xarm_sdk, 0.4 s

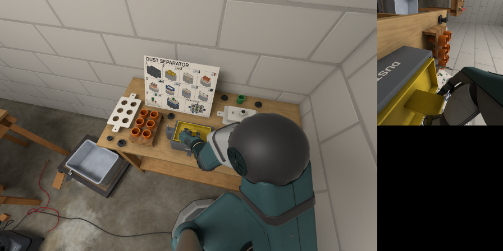R 196 502 140, 66 45 -60, -57 82 -1, 26, tips 16 17 124, 16 73 125, 7 44 66. Base. Head 54 61. Camera -22 227 823, 29 40 -87, 81 -58 0
arm.set_servo_cartesian([196.0, 502.4, 139.6, -179.5, 53.4, -145.1])
arm.set_gripper_position(232)
arm.move_thumb(16.1, 17.3, 124.5)
arm.move_index(15.5, 72.7, 125.2)
arm.move_middle(6.5, 44.2, 66.3)
base.move(0.0, 0.0, 0.0)
head.move(54.3, 60.5)

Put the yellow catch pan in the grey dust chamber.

arm.set_servo_cartesian([196.4, 502.7, 85.7, -179.5, 53.5, -145.1])
arm.set_gripper_position(97)
arm.move_thumb(14.0, 23.3, 123.5)
arm.move_index(15.5, 67.3, 124.4)
arm.move_middle(6.4, 44.3, 66.9)
head.move(54.2, 60.5)
